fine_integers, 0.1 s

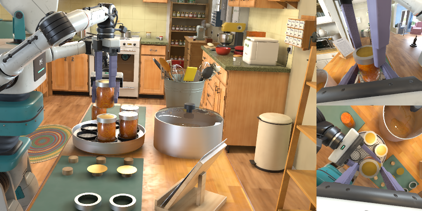R 406 -84 263, 0 0 -100, 57 -82 0, 87. L 406 -105 201, 0 -94 -34, -100 0 0, 71. Camera 496 -1515 561, 8 96 -26, 100 -7 5
40640,-8355,26284,-29968,-9336,-41,8664,40615,-10496,20056,14654,-14597,10249,7118

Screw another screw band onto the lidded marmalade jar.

40614,-8259,26285,-29982,-9310,-41,4664,40590,-10476,20145,14678,-14579,10280,6115
